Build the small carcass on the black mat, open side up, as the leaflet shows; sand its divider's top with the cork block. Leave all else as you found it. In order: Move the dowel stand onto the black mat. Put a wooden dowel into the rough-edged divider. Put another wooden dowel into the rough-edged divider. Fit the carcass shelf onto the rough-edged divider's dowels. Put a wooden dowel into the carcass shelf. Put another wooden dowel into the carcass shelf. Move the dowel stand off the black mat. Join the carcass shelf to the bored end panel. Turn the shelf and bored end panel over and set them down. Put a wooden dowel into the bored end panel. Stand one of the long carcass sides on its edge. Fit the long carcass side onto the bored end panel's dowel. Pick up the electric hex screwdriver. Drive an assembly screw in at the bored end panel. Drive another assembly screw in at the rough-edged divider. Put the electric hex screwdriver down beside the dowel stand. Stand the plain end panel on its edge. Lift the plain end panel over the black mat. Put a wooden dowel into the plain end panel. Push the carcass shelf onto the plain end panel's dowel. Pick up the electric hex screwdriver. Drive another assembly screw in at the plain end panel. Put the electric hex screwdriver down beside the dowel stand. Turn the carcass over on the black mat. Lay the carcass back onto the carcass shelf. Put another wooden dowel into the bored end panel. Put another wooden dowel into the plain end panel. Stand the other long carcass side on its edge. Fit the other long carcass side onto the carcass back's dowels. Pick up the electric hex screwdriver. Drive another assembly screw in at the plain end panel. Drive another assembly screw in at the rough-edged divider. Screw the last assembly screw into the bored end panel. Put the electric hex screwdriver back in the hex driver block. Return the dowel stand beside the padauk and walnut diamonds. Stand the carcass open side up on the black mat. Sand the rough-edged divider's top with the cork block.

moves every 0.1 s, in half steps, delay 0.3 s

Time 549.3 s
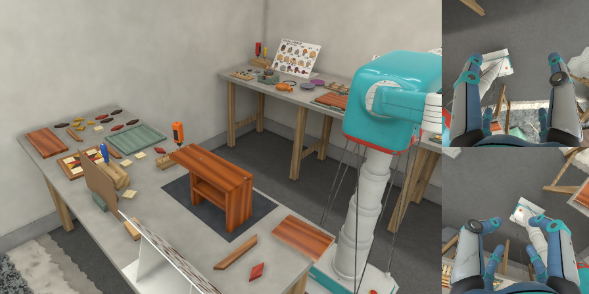C531 R696637438500600501454499589060t500464623i537500623m500537623r463500623e627576418 L782637522500600500597500476126t500573624i573500623m500427623r427500623e804578592

B500531465
B500530456
R502498501 B500530444
L497496497 B499528438
R494498500 B498526437
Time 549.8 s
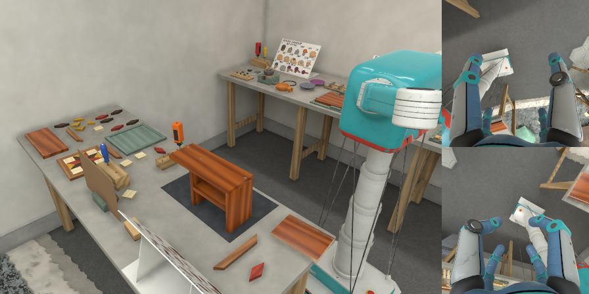C531 R682637438500600501466500594060t500464623i537500623m500537623r463500623e608576428 L778637510500600500593500463126t500573624i573500623m500427623r427500623e810578573

B498523436
B498521433
B497519425
L496498499 B496517422
B495514424
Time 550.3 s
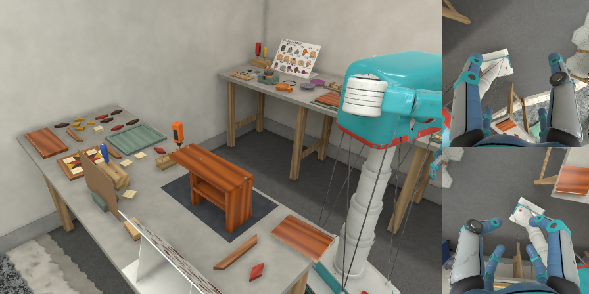C531 R657637440500600500489500599060t500464623i537500623m500537623r463500623e582576449 L768637487500600500582500442126t500573624i573500623m500427623r427500623e813578540

B496510426
B497507424
R499498498 L499498498 B498505417
B498503413
B499500415
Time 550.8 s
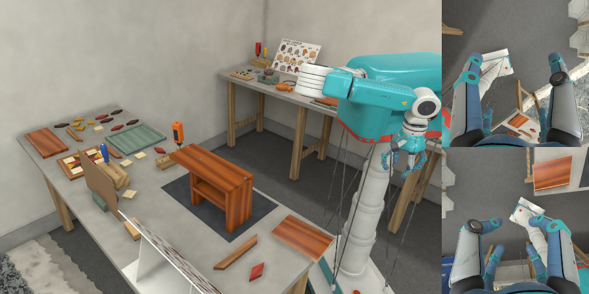C531 R628637453500600500519500598060t500464623i537500623m500537623r463500623e560576483 L748637465500600500561500421126t500573624i573500623m500427623r427500623e807578502

B500497419
B501494421
B501491420
B502489421
L499498502 B502487427
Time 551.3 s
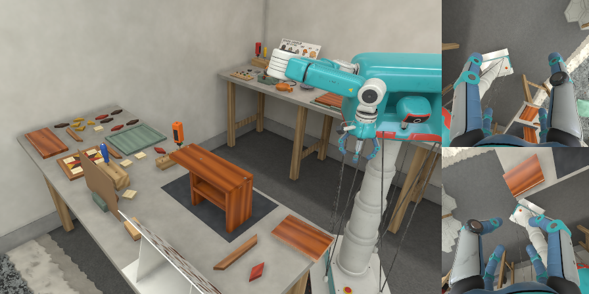C531 R603637473500600500548500588060t500464623i537500623m500537623r463500623e547576523 L720637448500600500534500406126t500573624i573500623m500427623r427500623e788578465

B501484435
B500481441
B499479444
B498477448
B497475452
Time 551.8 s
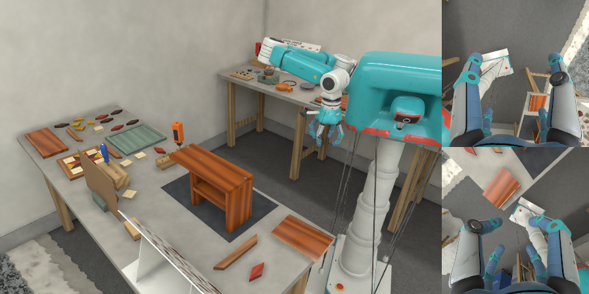C531 R585637496501600500571499570060t500464623i537500623m500537623r463500623e546576560 L690637438500600500505500400126t500573624i573500623m500427623r427500623e760578435

B497473453
B497471456
B497469464
R500498500 L502498501 B496467473
B496466478
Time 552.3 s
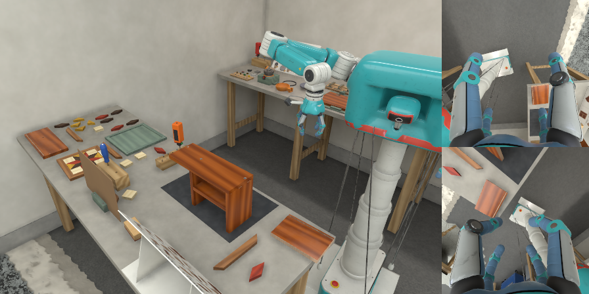C531 R577637514501600500584500554060t500464623i537500623m500537623r463500623e551576584 L668637437500600500485500401126t500573624i573500623m500427623r427500623e737578420

B496466476
L503496505 B496465483
B497464489
hold
R502498501
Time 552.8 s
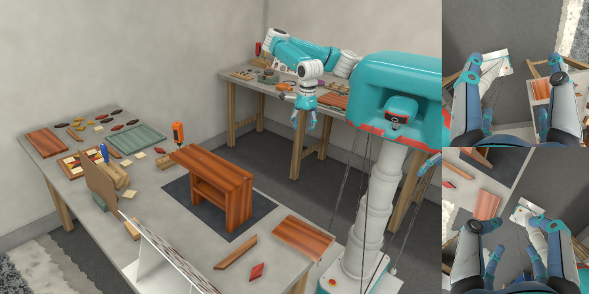C531 R574637522501600500588499547060t500464623i537500623m500537623r463500623e554576592 L659637437500600500477500403126t500573624i573500623m500427623r427500623e729578416

hold
hold
hold
B500500500
R502502501e498510499 L501502502
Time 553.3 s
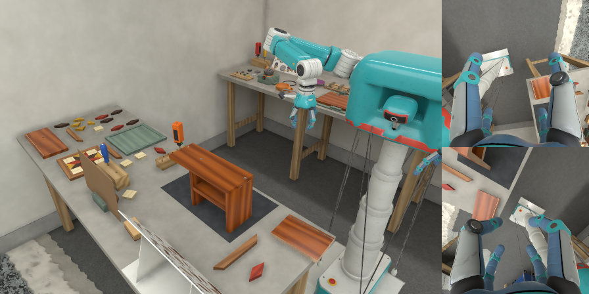C531 R574637524501600500589499546060t500464623i537500623m500537623r463500623e555576594 L658637437500600500475500403126t500573624i573500623m500427623r427500623e727578415

R499510502e494536500 L501512502e499528496
R501524502e492558500 L502524501e500548494
R501536502e492570500 L502534501e499558496
R502546501e492576498 L502544501e497564495
R502550501e492576498 L500552500e497566495
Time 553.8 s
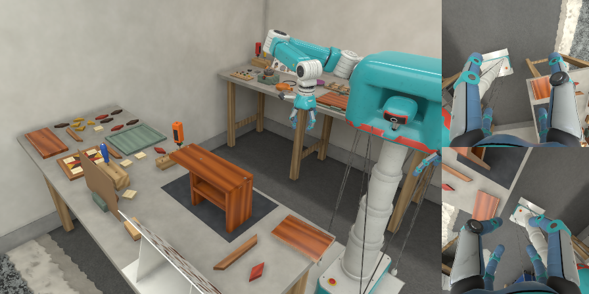C531 R574639524501600500589499545060t500464623i537500623m500537623r463500623e554583594 L658639438500600500475500403126t500573624i573500623m500427623r427500623e727584415

R502548501e494570498 L499550502e497562495
R502542501e497562497 L501540502e499554498
R502538501e497556497 L504536501e501552498
R502536501e497554497 L504536501e501550498
R502536501e496554499 L501538502e499550498
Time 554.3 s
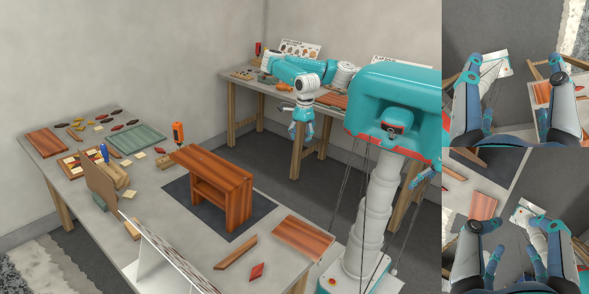C531 R574653524501600500589499545060t500464623i537500623m500537623r463500623e552603593 L658653438500600500475501403126t500573624i573500623m500427623r427500623e727601413

R499534502e498550499 L499534502e499546498
R501536502e498552499 L502536501e499546498
R502534501e497552497 L502534501e499546498
R502528501e499544498 L501526502e498540499
R501532502e499550498 L501532502e498546499
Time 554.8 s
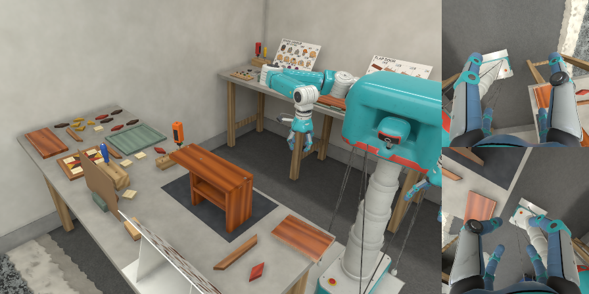C531 R574664524501600500589500545060t500464623i537500623m500537623r463500623e552618593 L658664437500600500475500403126t500573624i573500623m500427623r427500623e726614413

R501532502e497558497 L501532502e499554498
R502524501e497552495 L502524501e499546498
R500508500e499534496 L500510500e499528498
Re499518496
hold
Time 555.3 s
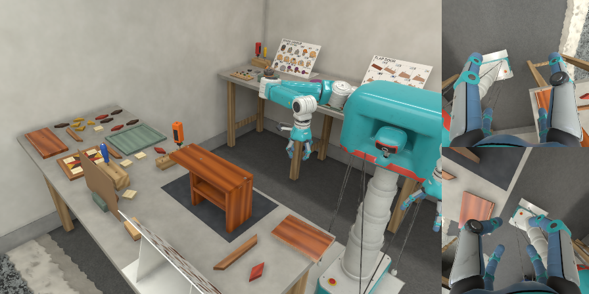C531 R574673524501600500589499545060t500464623i537500623m500537623r463500623e551632592 L658673438500600500475500403126t500573624i573500623m500427623r427500623e726627412

hold
hold
R496510491503518497500t500498500i501500500m500501500r498500500 L481510503500518500500t500498500i498500500m500502500r502500500
R491520479506538493500t500490500i510500500m500510500r490500500 L457522507502538501500t500490500i490500500m500510500r511500500
R483530469506552491500t500484500i515500500m500516500r484500500 L434532508504556501500t500488500i489500500m500512500r513500500
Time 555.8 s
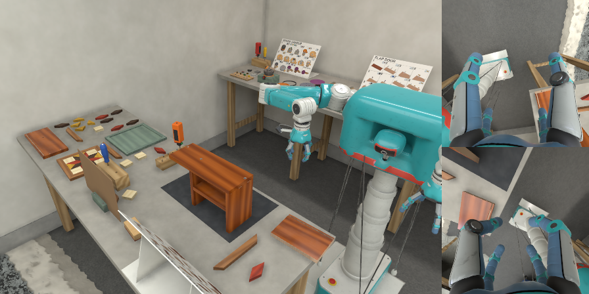C531 R574674524501600500589499545060t500464623i537500623m500537623r463500623e551634591 L658674437500600500475500403126t500573624i573500623m500427623r427500623e726628412

R479536463509564490500m500514500 L421538508503568503500t500490499i490500499m500511500r512500500
R479538461509570490500 L418540512503572503500t500492499i490500499m500511500r511500500
R480536460509570490500 L418540512503572503500t500494500i491500500m500504500r505500500
R479536461509570490500r499500500 L416540511503572503500t500495500i495500500m500504500r505500500
R479538461509570490500i501500500e504520476 L416540511503572503500t500498500i494500500m500505500r506500500
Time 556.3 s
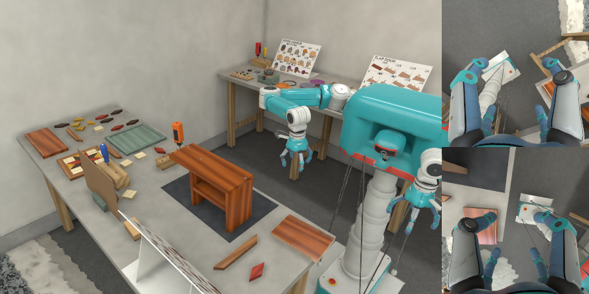C531 R570681516510599504600490502088t500449623i550500623m500551623r449500623e551639584 L642682439500600503434503425106t500560623i560500623m500440623r441500623e708636413

R479538461509570488500e505518474 L423538511503572505500t500488501i474500498m500527498r527500498
R481538462509568488500 L435532510500572506500t500499500i499500500m500502500r501500500
R483536462509568490500 L457522507497572510500t500494500i494500500m500507500r506500500
R481536462509570490500 L476510504492572514500t500503499i512500500m500489500r487500500
R481536462509570490500 L487506503492570516500r492500500
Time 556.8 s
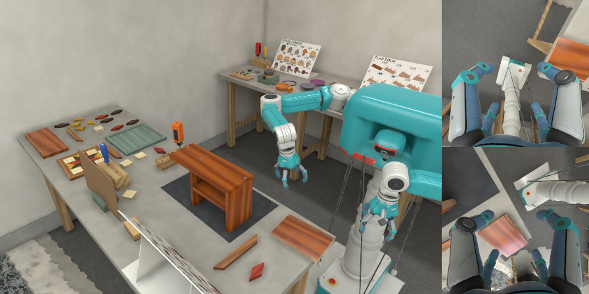C531 R565692505524597502577483439091t500447623i552500623m500552623r448500623e552645576 L620694442501600507401502483079t500550624i542500623m500457623r458500623e689643421

R481538462509570490500 L489508503492570516500
R479538463509568490500 L486508505492570516500
R479536461509568490500 L486506505492570516500t500501500
R481536462509570490500 L487506503492570516500m500499500
R483536462509570490500e510516478 L487508503492570516500
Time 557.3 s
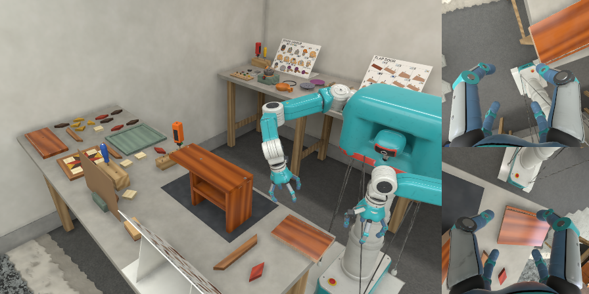C531 R559703494532594492520485403091t500447623i552500623m500552623r448500623e555653569 L613698443491600503414490549089t500552623i551500623m500449623r449500624e688645421

R481536462509570490500 L487508503492570514500
R481534462509568490500 L484510504492570514500
R485530469506558491500 L474516506494570517500
R490522477504544493500 L459524508494570517500
R494512490503524497500 L446536511494570517500
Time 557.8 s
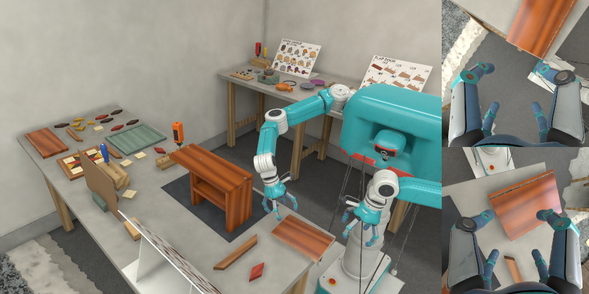C531 R553714482533592478455495411091t500447623i552500623m500552623r448500623e558658562 L609700444479598506465486593091t500552623i552500623m500448623r448500623e690647421

R499502498 L435544512493572519500
L431544511493570519500
L433544511494568517500
L443538512494558515500
L454528509495546513500
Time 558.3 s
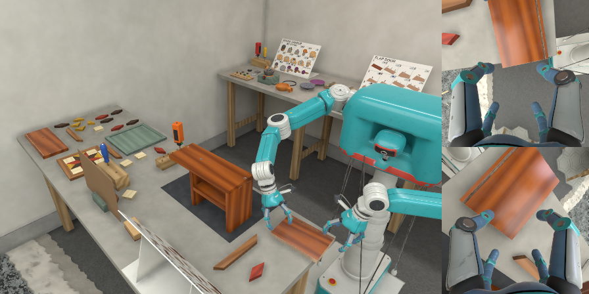C531 R551718478530591472432500427091t500447623i552500623m500552623r448500623e560660560 L594710446471594518532492594091t500552623i552500623m500448623r448500623e680655428

L476512504496526507500
hold
hold
L502498501499500502500
hold
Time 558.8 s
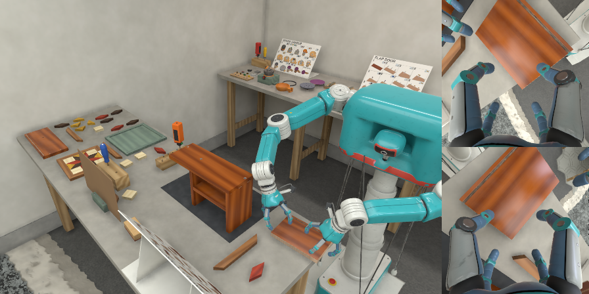C531 R551718478530591472432500426091t500447623i552500623m500552623r448500623e560660560 L582718449471592527568500574091t500552623i552500623m500448623r448500623e670659439

hold
R507530489 L496532509500498500500
R512560478500498500500 L489566520
R514558477 L486566521500498500500
R513534483 L486540515500498500500
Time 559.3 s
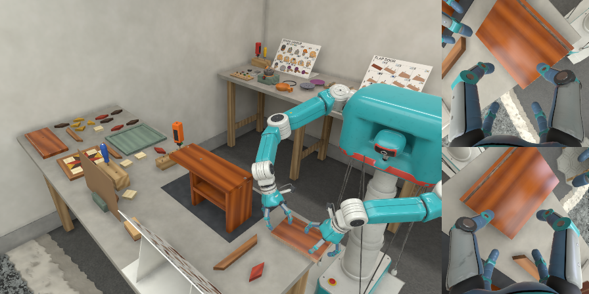C531 R551719478530591472432500426091t500447623i552500623m500552623r448500623e561661559 L582719449470591527568500574091t500553623i552500623m500448623r448500623e669660440

R515514489 L488518515
R515502491 L488502513
R513498491 L489496512
R513498491 L491496510
R513500491 L491496510
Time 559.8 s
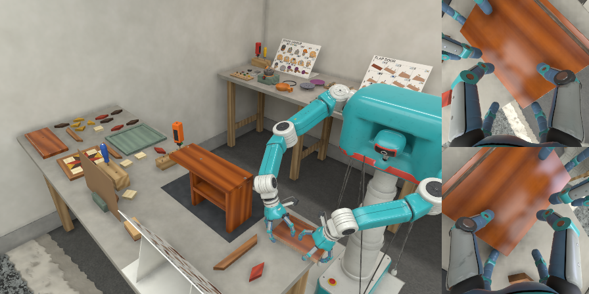C531 R554730473530591473433500426091t500447623i552500623m500552623r448500623e566666552 L578732454470591527567500574091t500553623i552500623m500448623r448500623e663664450

R513500491 L491498510r505500500
Ri503500500r505500501 Li503500500r507500500
Ri505500500r507500502 L494496509i505500500r509500501
Ri507500500r508500502 Li507500500r510500501
Ri508500499r509500502 Li508500499r511500501
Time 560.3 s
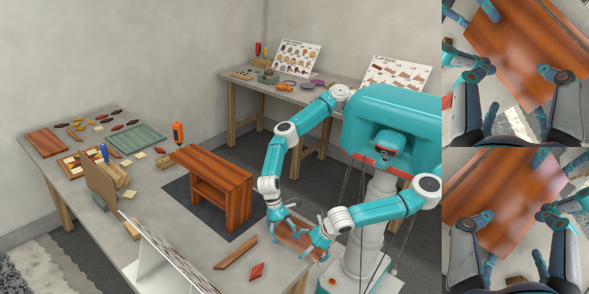C531 R556730471529592474432500426091t500447623i548500623m500552623r443500622e566665551 L577732455470592527567500575091t500552623i548500623m500448623r441500622e661664453

Ri509500499r510500502 Li509500499r513500501
Ri510500499r510500502 Lr514500502
Ri510500499r511500502 Li510500499r515500502
R510498492i510500499r512500502 L498494508i510500498r516500501
R510494492i510500498r512500501 L498490508i510500498r516500501
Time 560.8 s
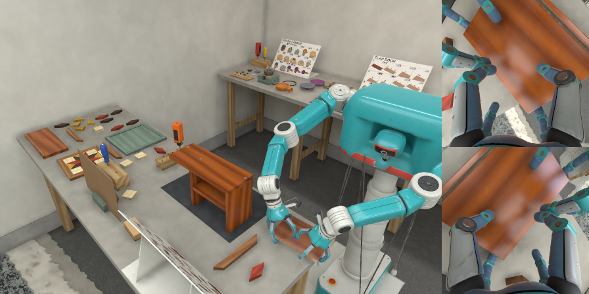C531 R555730471529592474432500426091t500447623i548500624m500552623r443500623e566665551 L577732455470592527567500575091t500552623i549500624m500448623r442500622e661663454

R510486492i509500498r512500501 L496484509i510500498r516500500
R510478494i509500498r513500500 L496476509r516500500
R512468495r514500500 L495466511r517500500
R512462495 L497460512i509500499
R513456497i507500499r514500500 L501454513
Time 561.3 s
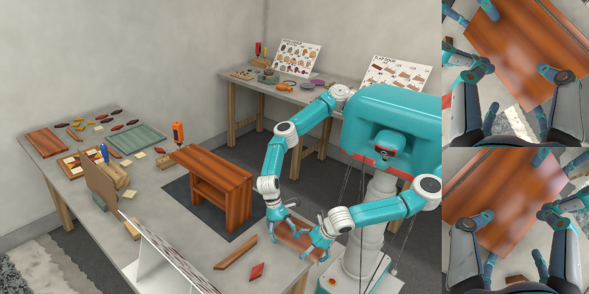C531 R555729471529592474432500426091t500447623i552500623m500552623r444500623e566665552 L577731454470592527567500575091t500552623i552500623m500448623r445500623e662663451

R516452500r515500500 L502450515r517500500
R520446503i505500499 L505446520
R523444508r515500500 L510444525i506500499
R527446515i504500500 L515446531
R532450521r516500500 L520450536r516500500
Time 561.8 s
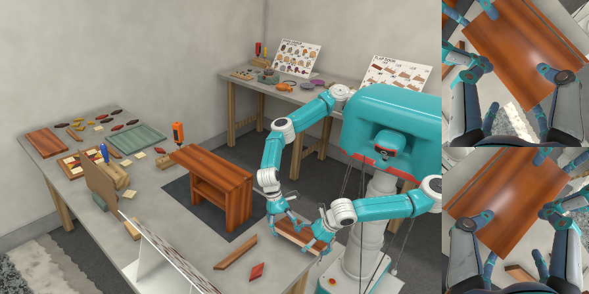C531 R555719472529592473432500426091t500447623i555500623m500552623r445500623e562660556 L578721455470592526567500575091t500552623i554500623m500448623r447500623e666659444

R539456527496498501500i503500500 L526456542499502504500i505500499
R541462531493498504500 L532462545494502507500i504500499r517500500
R544468536485500511500i502500500r516500500 L534468550488500513500
R546474539477500517500r516500500 L536472553480500520500i503500499r517500499
R548480539475500518500i501500500 L536480553477502523500
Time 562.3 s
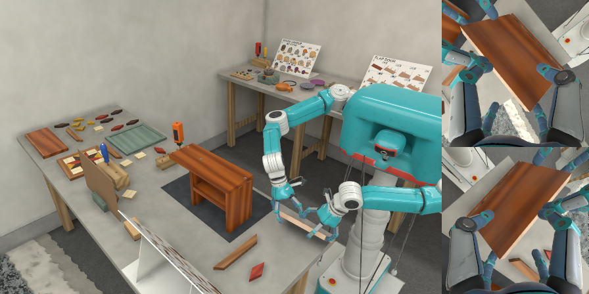C531 R561707479528592472433498426091t500447623i555500623m500552623r446500623e556656568 L584709461469592525567502575091t500552623i555500623m500448623r447500623e673654434

R548486539477500519500r516500500 L536486551479502524500i502500500
R544492536477500517500 L533492548482500520500i501500500
R539498531480498513500i500500499r517500500 L528496542483500518500
R533502523485498509500 L520500534488502513500i499500500
R525504515488498505500 L514504526493502511500
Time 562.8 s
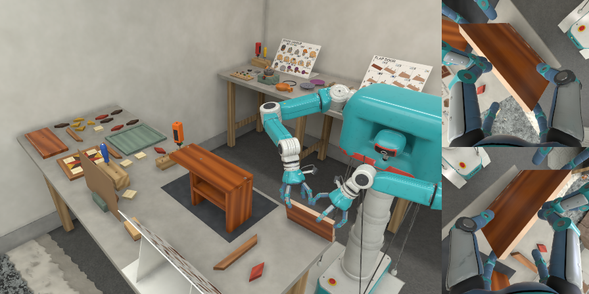C531 R571703490512588454435472429091t500447623i554500623m500552623r446500623e553656587 L594705472453588507564528572091t500553623i556500623m500448623r448500623e679650428

R517504506 L506506516i498500501r516500500
R512506501496500499500i500500501 L501506511r515500500
Ri499500501r517500500 Li498500501
Li498500500
Rr517500500 Lr515500501
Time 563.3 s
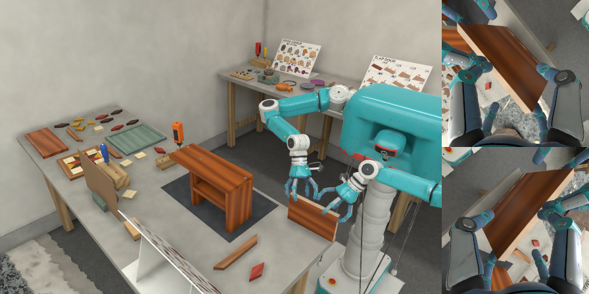C531 R575704495504584446438460432091t500447623i554500622m500552623r447500623e553657593 L598705477446584499561540569091t500553623i555500623m500448623r448500623e679651428

Ri499500500
hold
Lr515500501
hold
R511500499 L499500510
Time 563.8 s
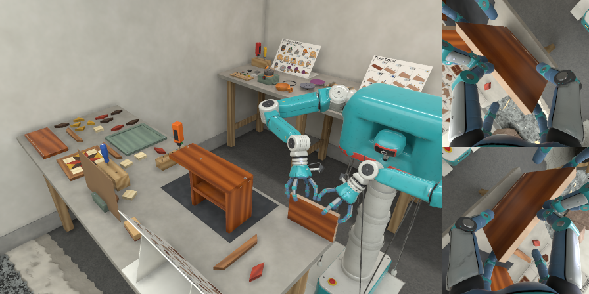C531 R575704495504584446438460433092t500447623i553500623m500552623r447500623e553658593 L598706477446584499561540569091t500553623i552500623m500448623r448500623e679651428

R512500501 L501500513r515500500
R514500502 L501500513
R515500500 L499500512
hold
L498500508
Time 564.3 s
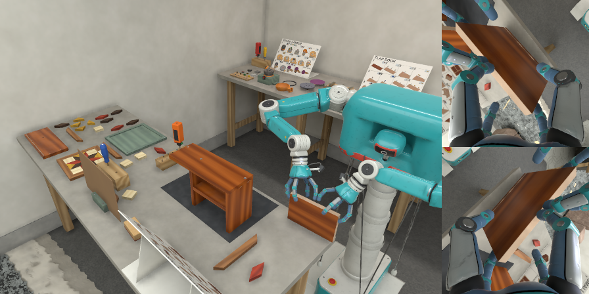C531 R576704495504584446438460433092t500447623i553500623m500552623r447500623e553658594 L598706478446584499561540569091t500553623i552500623m500448623r447500623e679651428

Rr518500501
Lr517500500
R509498498 L500500506
R501498504 L506498502
R491492510 L514492493r517500500
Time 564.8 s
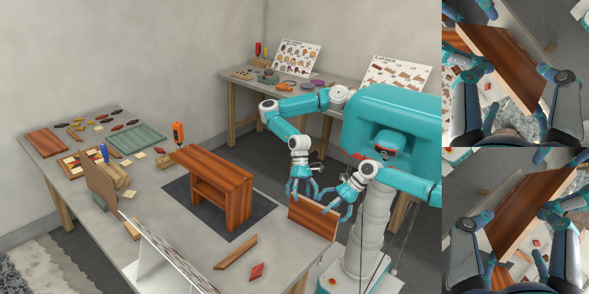C531 R576704496504584446438460433092t500447623i553500623m500552623r447500623e553658594 L599706478446584499561540569091t500553623i552500623m500448623r446500623e679652428

R483464516 L524464488
R479438517501496498500t500504500i496500500m500496500r505500499 L532434479
R491438504511482505500t500512500i488500500m500488500r493500499 L550418467500500494500r504500500
R510456484524466512500m500488500r488500499 L568416454499498487500r490500500
R529482466533454517500t500509500i488500500m500488500 L583426443501496482500r486500500
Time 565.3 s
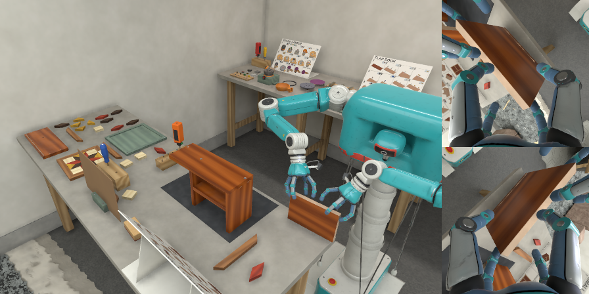C531 R573699498505584446438460432091t500447623i553500623m500552623r460500624e552653598 L602701476445584500561540569091t500553623i552500623m500448623r460500623e684647424

R540504459539448518500t500511500i488500500m500488500 L592436439502496478500r487500500
R542512457541446519500t500512500i488500500m500489500 L595438438502498476500
R542512459541446519500t500510498i486500497m500486497r519500499 L595440438503498474500
R538510464533454517500t500503500i497500500m500497500r504500501 L597442438503496474500
R528506472524466512500t500501500i499500500m500499500r509500500 L597442438500496475500
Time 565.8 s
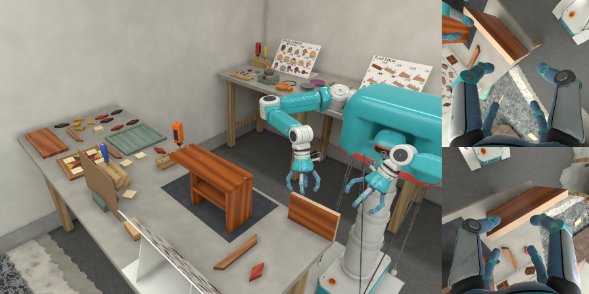C531 R579694492509596474474477406059t500464623i537500623m500536623r450500623e553646572 L623681461458591499565530570091t500553623i552500623m500448623r450500623e704630415

R516502488514482508500r511500500 L594440440500496475500
Rt500512496i483500494m500483494r520500495 L594440440503496474500
Rt500501500i500500501m500500501r502500500 L595442438503496474500
Rt500499500i501500500m500501500r501500500 L592444439500498475500
Rt500494502i508500503m500508503r499500502 L580450448501498480500e556474515
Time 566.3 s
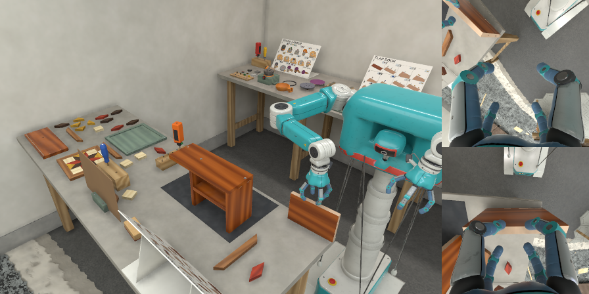C531 R586697485502600500506499400046t500470623i529500623m500529623r464500623e560644554 L649666444480598500567514573091t500553623i552500623m500448623r448500623e727620414

Rr502500501 L560462462500498484500
L532478479501498490500
Ri501500500m500501500 L510492492
L502498499
hold
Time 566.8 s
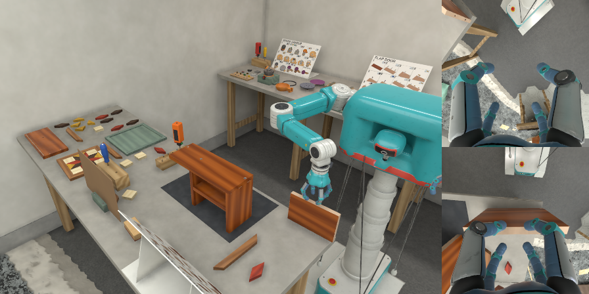C531 R586697485502600499506499400045t500471623i529500623m500529623r470500623e560644554 L669653430498600501567501574091t500553623i552500623m500448623r448500623e741614417

R502500501t500501500i498500500m500498500r502500500
R501512496499500502500i499500500m500499500r501500500
R502528492499500504500
R503550495
R502568499499500502500
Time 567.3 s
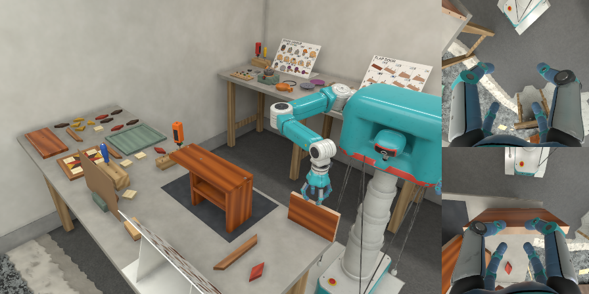C531 R586697485502600499506499400044t500471623i529500623m500529623r471500623e560644553 L670653430499600501567500574091t500553623i552500623m500448623r448500623e741614417

R500574500e507534498
R500570500
R502550501
R501528502
R501512502
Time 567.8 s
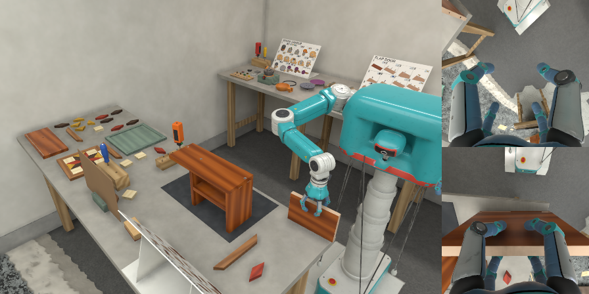C531 R585714484500600499506499400043t500471623i528500623m500528623r471500623e562653552 L670653430499600501567500574091t500553623i552500623m500448623r448500623e741614417

hold
hold
Rt500504500i495500500m500496500r505500500
Rt500512500i488500500m500488500r512500500
Rt500512500i488500500m500488500r513500500
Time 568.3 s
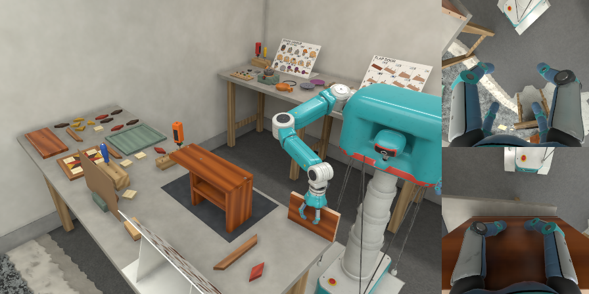C531 R586721484500600499506499400043t500471623i528500623m500528623r471500623e562656552 L670653430499600501567500574091t500553623i552500623m500448623r448500623e741614417

Rt500505499i494500498m500494498r506500498
Rt500511493i482500489m500482489r518500489
Rt500519487i471500479m500471479r530500479
Rt500522485i468500477m500469477r531500477
Rt500522486i468500477m500469478r531500478
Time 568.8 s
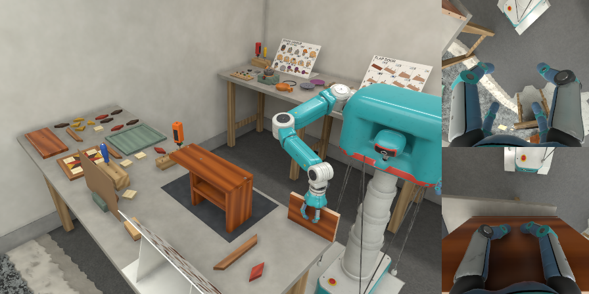C531 R586720484500600499506499400027t500480623i520500623m500520623r480500624e562656552 L670653430499600501567500574091t500553623i552500623m500448623r448500623e741614417

Rt500522485i467500475m500468476r532500476
Ri466500474m500467475r533500475
Ri466500473m500466474
Rt500523484i465500472m500466473r534500473
Ri464500471m500465472r535500472
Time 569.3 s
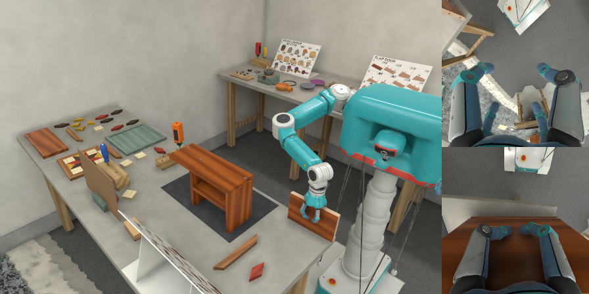C531 R586721484500600499506499400022t500482621i518500622m500518621r482500621e562656552 L670653430499600501567500574091t500553623i552500623m500448623r448500623e741614417

Rt500524483i464500470m500464471
Ri463500469m500464470r536500470
Rt500525482i463500468m500463469
Ri462500467m500463468r537500468
R502494501t500526481i461500466m500462467
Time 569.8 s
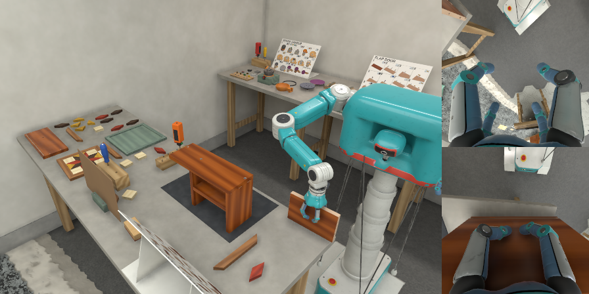C531 R586721484500600499506499400022t500483621i518500622m500518621r482500621e562656552 L670653430499600501567500574091t500553623i552500623m500448623r448500623e741614417

R502492501t500526480i461500465m500462466r538500466
Rt500527480i460500464m500461465
Ri460500463m500461464r539500465
hold
hold
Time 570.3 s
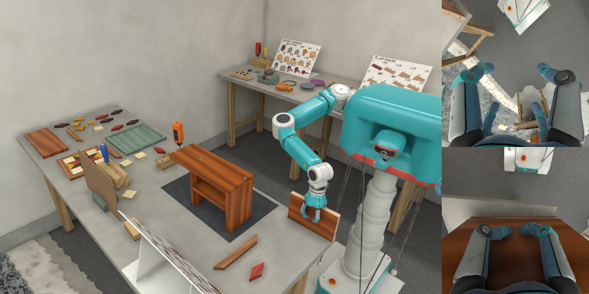C531 R586720484500600499506499400022t500483621i518500622m500518621r482500621e562655552 L670653430499600501567500574091t500553623i552500623m500448623r448500623e741614417

R502484501
R501468502
R498432514500498500500
R496398530500496500500
R495386552498492501500
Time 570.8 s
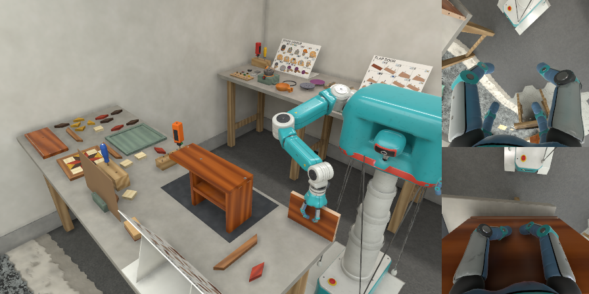C531 R586719484500600499506499400022t500483621i518500622m500518621r482500621e562654552 L670653430499600501567500574091t500553623i552500623m500448623r448500623e741614417

R493394575496488501500
R491396582496488501500t500527479i460500462m500460463r539500464e470438577
R492394579496490501500e477436573
R493388560498504501500e489434557
R491384541500522500500
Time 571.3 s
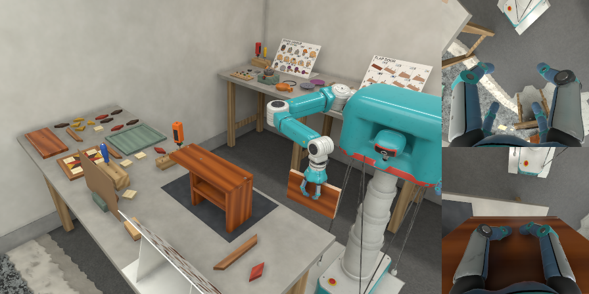C531 R584693497499600496513496401022t500483621i518500622m500518621r482500621e554639567 L670653430499600502567500574091t500553623i552500623m500448623r448500623e741614417

R492380516502544499500
R492376498503562497500
R495378486505570497500e520424478
R494378482505570497500e528410478
R496394484504560499500e529422485
